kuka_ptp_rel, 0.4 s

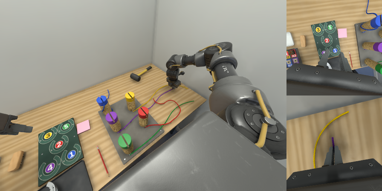R joints 94 58 -123 83 -69 -16 20, 495 -613 838, 4 -39 -92, -100 -9 0, 4. L joints 129 43 -111 130 -70 11 -24, 466 249 1089, 26 -10 -96, -36 -93 0, 32. Torso joints 731. Base. Camera 117 -44 1425, 56 -36 -74, -54 -84 0

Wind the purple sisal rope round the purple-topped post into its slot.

R: PTP_REL {A1 12.73, A2 3.66, A3 -0.01, A4 16.04, A5 -9.91, A6 0.17, A7 0.10}
R: GRIP(0.5)
L: PTP_REL {A1 -0.56, A2 -0.09, A3 -0.20, A4 0.08, A5 0.21, A6 -0.68, A7 0.06}
SET_torso({t1 4.1})
